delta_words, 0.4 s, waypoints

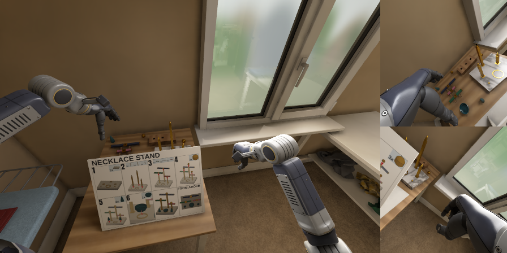R 200 505 373, 0 100 0, -23 0 97, 11, tips 15 29 124, 15 65 125, 6 43 74, -10 40 66, -22 39 60. L -320 372 449, 0 100 0, -7 0 -100, 96, tips 15 12 123, 21 -106 124, 4 -106 125, -13 -107 122, -28 -104 102. Base. Head 4 39. Camera 1435, 0 63 77, 100 0 0

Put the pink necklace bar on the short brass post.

R right 1 tipaway 0t500500500i500499500m500500500l501500499 L right 1 tipaway 0 B525589377
